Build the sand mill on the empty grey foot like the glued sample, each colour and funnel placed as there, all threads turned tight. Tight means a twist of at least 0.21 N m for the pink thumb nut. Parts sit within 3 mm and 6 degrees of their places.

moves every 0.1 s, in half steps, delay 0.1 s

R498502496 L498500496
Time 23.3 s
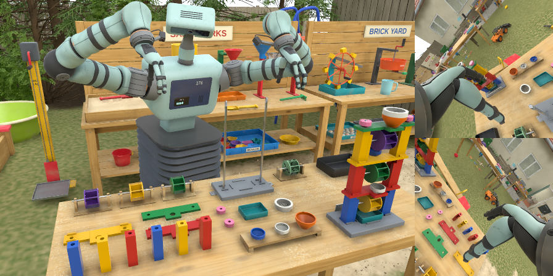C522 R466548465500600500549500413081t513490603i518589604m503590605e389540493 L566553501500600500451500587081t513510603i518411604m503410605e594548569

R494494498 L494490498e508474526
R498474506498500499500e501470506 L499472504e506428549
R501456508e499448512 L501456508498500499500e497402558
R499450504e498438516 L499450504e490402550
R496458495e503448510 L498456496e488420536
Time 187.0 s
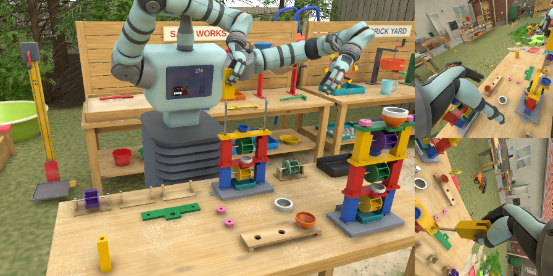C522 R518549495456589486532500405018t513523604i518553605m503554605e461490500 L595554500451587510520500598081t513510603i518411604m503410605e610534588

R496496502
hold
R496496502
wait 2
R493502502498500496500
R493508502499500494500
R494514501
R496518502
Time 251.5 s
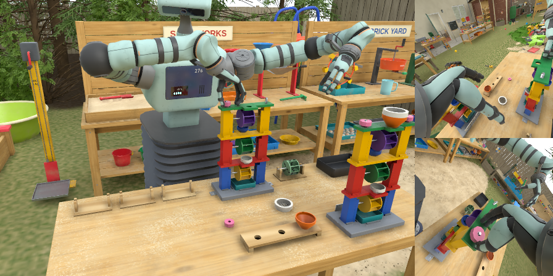C522 R519567497500600500592500538043t502511603i518566606m503567605e429530466 L594554499451587510520500598081t513510603i518411604m503410605e610533588

R526498529502482501500t511503501
R532496514502482501500t512511501
R536498499500482500500t508517501
R531498485501480498500t502522500
R521498478500482500500t497526499
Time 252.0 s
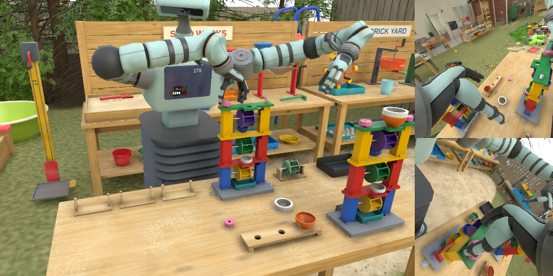C522 R524567501499600500584501554060t521494604i518566606m503567605e438532466 L593554499452587510520500598081t513510603i518411604m503410605e610533588

R516500482500488500500t490529499
Rt485530499
Rt478531498
Rt475533497
Rt474534496
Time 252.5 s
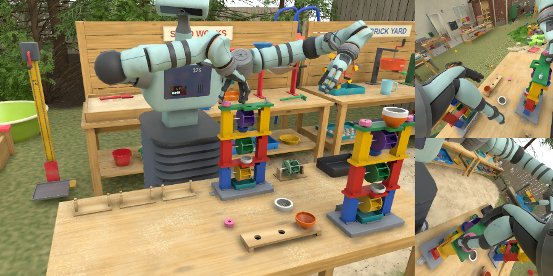C522 R524567498500600500579500561054t535500602i518566606m503567605e439535466 L593554500452587510520500598081t513510603i518411604m503410605e610534588

R512498494499494502500t472535495
R500498483499486502500t471537494
R487498483500480500500t471537493
R479498492500480500500t471533492
R482498497499484502500t473527492
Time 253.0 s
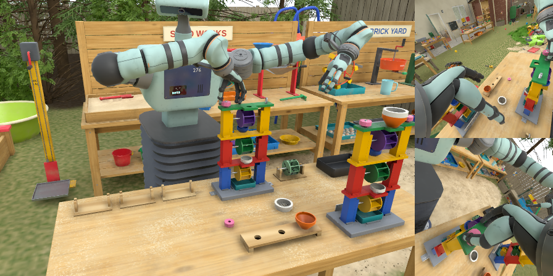C522 R521567497500600500575500566040t530514603i518566606m503567605e436537465 L594554500451587510520500598081t513510603i518411604m503410605e610534588

R498498496499490502500t476521492
Rt477515493
R512496497t478511494
Rt477509495
Rt477507495
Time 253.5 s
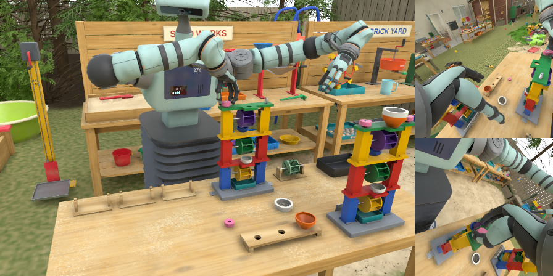C522 R516567498500600500570500572029t519525602i518566606m503567605e434538464 L593554500451587510520500598081t513510603i518411604m503410605e610534588

R515490493t476505496
R513482492t475503496
R513478492t475503496
R509476494t477505495
R498484499t487506495
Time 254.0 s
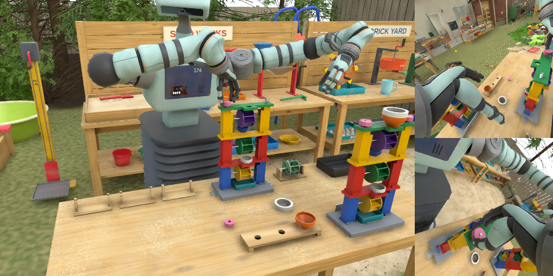C522 R518565497500600500570500571037t503517603i518566606m503567605e434536465 L594554500451587510520500598081t513510603i518411604m503410605e610534588

R485494497t509493503
R482504497t516490505
R488512499t516491504
R496516499t511495502
R500514500
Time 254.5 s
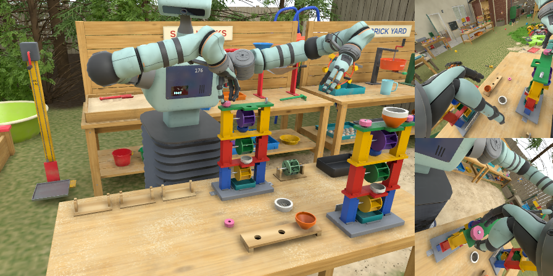C522 R517565496500600500569500572040t506514604i518566606m503567605e433536465 L594554500451587510520500598081t513510603i518411604m503410605e610533588

hold
R499500502
Rt501500500
hold
hold
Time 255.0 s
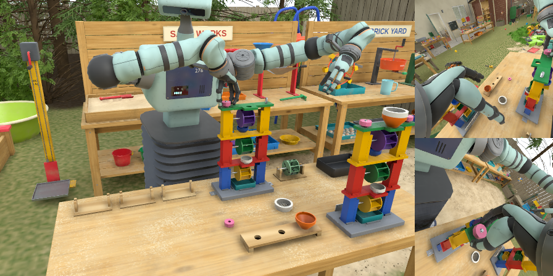C522 R517567496500600500570500572042t512512604i518566606m503567605e433538464 L595554500451587510520500598081t513510603i518411604m503410605e610533588

hold
Rt500502500i500497500m500498500
Rt500505500i500495500m500495500
Ri500494500m500495500
Rt500505500i500494500m500495500
Rt500504500i500494500m500495500
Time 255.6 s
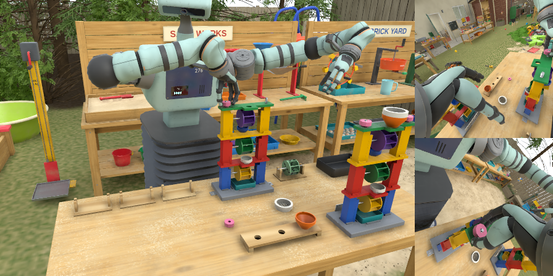C522 R517567496500600500570500572033t513516605i518561606m503562605e433538464 L595554500451587510520500598081t513510603i518411604m503410605e610533588

Rt500504500i500494500m500495500
Rt500504500i500494500m500495500
Rt500505500i500499500m500495500
Rt500499500m500495500
Rt501514496i499488496m500496498
Rt503529490i499478492m501492496
Rt504534486i499475490m501490495
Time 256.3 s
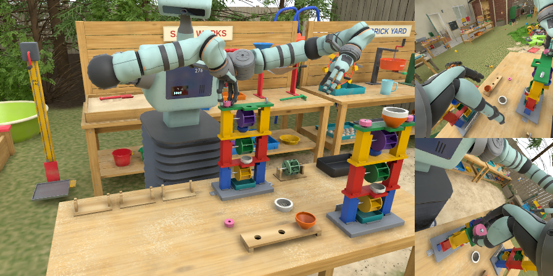C522 R517567496500600500570500572022t513520604i517556606m503555605e433538464 L595554500451587510520500598081t513510603i518411604m503410605e610533588

Rt503532487i499477491
Rt504534485i499475490m500489496
R494498501501504498500t504536483i500473488m500488495
R497498500498528499500t505537481i502471487
R497498500498558499500t505539480i501470486m501487494
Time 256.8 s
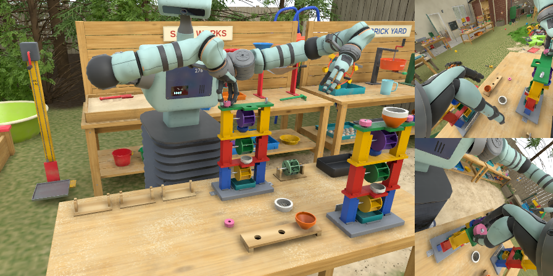C522 R517567496500600500573500569020t512522604i516555606m503554605e432538464 L595554500451587510520500598081t513510603i518411604m503410605e610533588

R496498502500574500500
R497498500500576500500
R497498500500576500500t510538480
R498498499500572500500
R498496499498548499500t513538480m501486494
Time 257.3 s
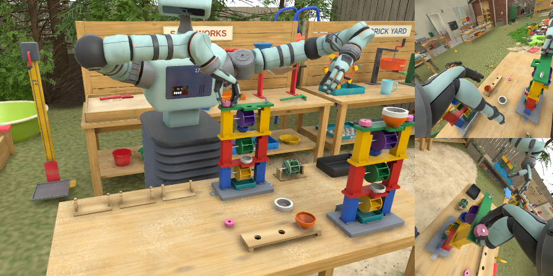C522 R517567496500600500600500507019t506523604i519554606m503555605e425526467 L595554500451587510520500598081t513510603i518411604m503410605e610533588

R496496499498518499500
Rt514539479
hold
R496498499500504500500
R497498500500534500500
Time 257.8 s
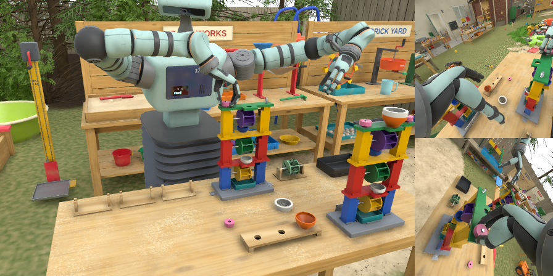C522 R517567496500600500600500493019t508523604i519554606m502554605e425521468 L595554500451587510520500598081t513510603i518411604m503410605e610534588

R497498500499566502500t514539479
R497498500499582502500
R497498500500586500500
R497498500500586500500
R497498500499588502500
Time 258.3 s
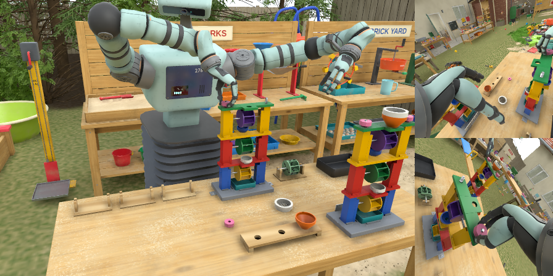C522 R517567495500600500575500434019t508523604i519554606m502554605e433506475 L595554500451587510520500598081t513510603i518411604m503410605e610533588

R496498499499588502500t515539478i498471485
R496498499500584500500
R497496500498554499500
R496496499498520499500
hold
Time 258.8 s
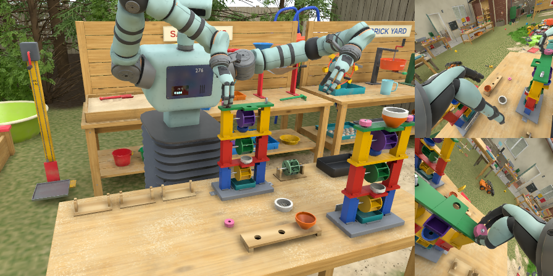C522 R517567495500600500520500402019t508522604i518554606m502554605e450490493 L595554500451587510520500598081t513510603i518411604m503410605e610534588

R494496501500502500500t517540478m502488495
hold
Rt514534484i498476490m501490496
Rt505514496i499490497m500496498
R499496502t499500500i499500500m499500500
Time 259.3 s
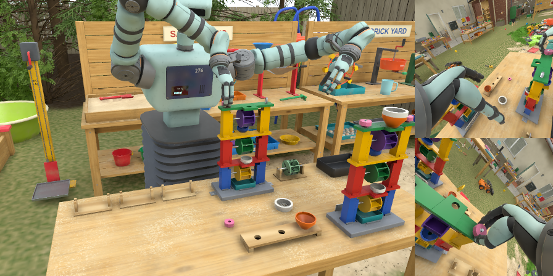C522 R517567495500600500520500402020t510522604i520554606m504554605e450490493 L595554500451587510520500598081t513510603i518411604m503410605e610534588

R499494502t499499500i499501500m499501500
Rt500499500i499502500m499502500
R496492502t501499500i499502500m500502500
R496490502t501496499i499504499m500505499
R499488502500492500500t503491500i499509499m500510500
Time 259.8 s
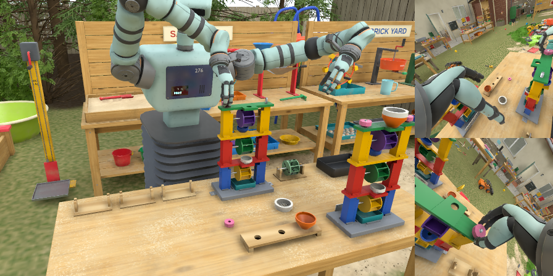C522 R517566495500600500519500402026t508519604i518557606m502557605e450490493 L595554500451587510520500598081t513510603i518411604m503410605e610533588

R499482502500482500500t503493500m501509500
R496470499502474501500t503496501
R495460494500468500500
R487460471500466500500t501501500
R480468446500466500500t501501500
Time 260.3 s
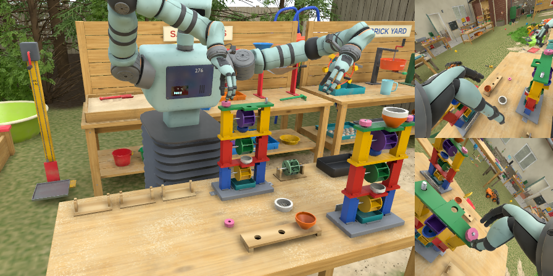C522 R517559494500600500540500408042t512512605i518566605m503566605e443491490 L595554500451587510520500598081t513510603i518411604m503410605e610534588

R481498429500466500500
R484532421500466500500
R491558428500466500500
R497574440498468499500
R503584452498470499500
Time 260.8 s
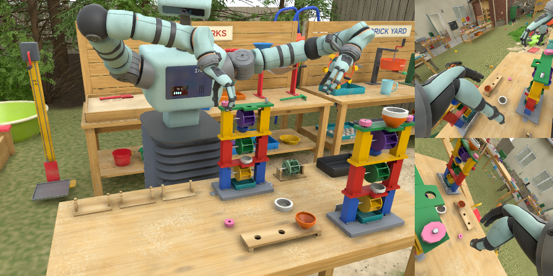C522 R513566474499600500568501426041t512512605i518566605m503566605e427507475 L595554500451587510520500598081t513510603i518411604m503410605e610534588

R504588458500472500500
R506592462501472498500
R507592463500472497500
R507592460498474499500
R507592460500474500500
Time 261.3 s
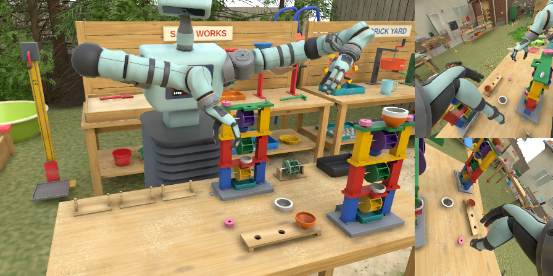C522 R516592462500600500585500447041t512512605i518566605m503566605e423530466 L595554500451587510520500598081t513510603i518411604m503410605e610533588

R507590463501472498500
R507590463500472497500
R509590464498474499500
R508586466498474499500
R506568472500480497500
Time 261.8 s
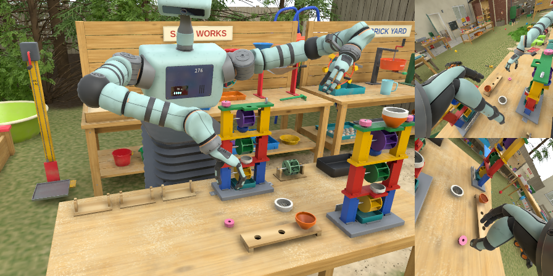C522 R518618451499600500596501471041t512512605i518566605m503566605e425550464 L595554500451587510520500598081t513510603i518411604m503410605e610533588

R505548479500486497500
R501524488500492500500
hold
hold
hold
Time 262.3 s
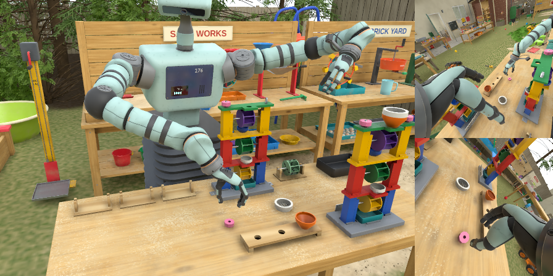C522 R519627447500600500598500480041t512512605i518566605m503566605e428559464 L595554500451587510520500598081t513510603i518411604m503410605e610533588

hold
R499520502
R499544502
R498560503
R499566504498500499500
R498556503
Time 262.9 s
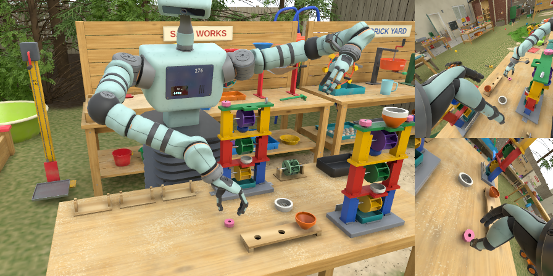C522 R519636447500600501598500480041t512512605i518566605m503566605e430565465 L595554500451587510520500598081t513510603i518411604m503410605e610533588

R497538500
R499518502
hold
R498498503
hold
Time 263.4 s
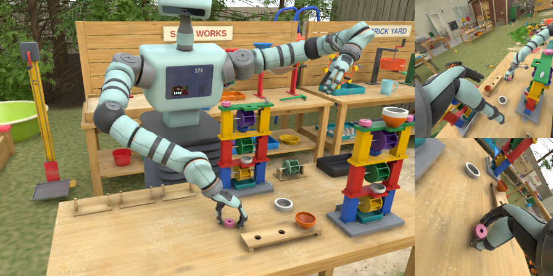C522 R519646447500600500598500480041t512512605i518566605m503566605e432571467 L595554500451587510520500598081t513510603i518411604m503410605e610533588

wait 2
Rt500505500i500495500m500495500
hold
Rt500505500i500495500m500495500
Rt500505500i500496500m500496500
Rt500504500i500496500m500496500
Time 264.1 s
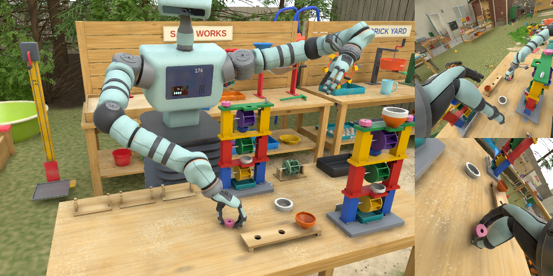C522 R519646447500600500598500480031t513517605i518561605m504561605e432571467 L595554500451587510520500598081t513510603i518411604m503410605e610533588

Rt500505500i500496500m500496500
Rt500505500i500496500m500496500
Rt500500499i500501500m500495500
Rt501506498i500497499m500499499
Rt501517495i500490497m500497498
Rt502525492i499485495m500494497
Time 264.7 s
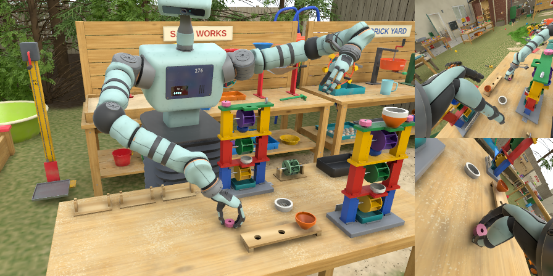C522 R519646447500600500598500480025t513520604i518558605m503556605e432571467 L595554500451587510520500598081t513510603i518411604m503410605e610533588

hold
R498480503m500493498e504486495
R499452504500498500500i500484495e497468490
R506428512500490500500t503523492m501492498e497458490
R517412527500480500500
